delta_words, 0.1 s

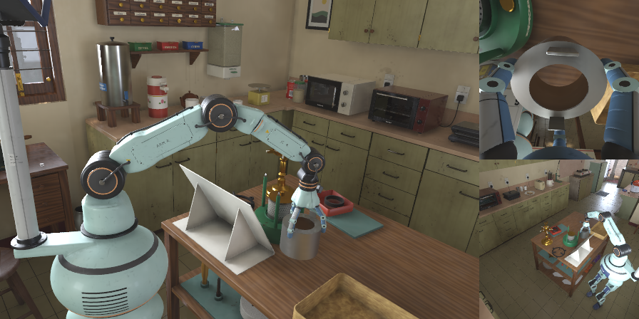R 253 685 1081, -1 100 -1, 30 0 -95, 132, tips 0 -75 148, 64 36 148, -63 38 149. Base. Camera 846, 2 38 93, 100 -5 0

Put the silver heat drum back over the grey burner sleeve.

R right 2 up 52 away 7 tipaway 0 close 15t501538502i448470496m544472500 B500500500
